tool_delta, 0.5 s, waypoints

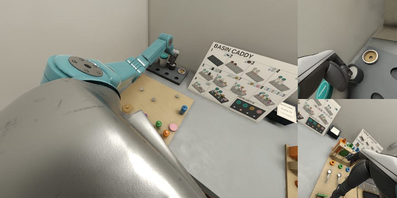R 536 337 -155, 1 100 0, 83 -1 56, 96, tips 15 -12 123, 21 106 124, 4 106 125. L 180 473 657, 0 100 1, -72 0 -69, 0, tips 21 -44 80, 17 -46 124, 6 -44 75. Base. Camera 539, 0 82 57, 100 0 0

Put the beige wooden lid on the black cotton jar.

R500500499 L500500474t500499501i500498501m500500500 B500500500
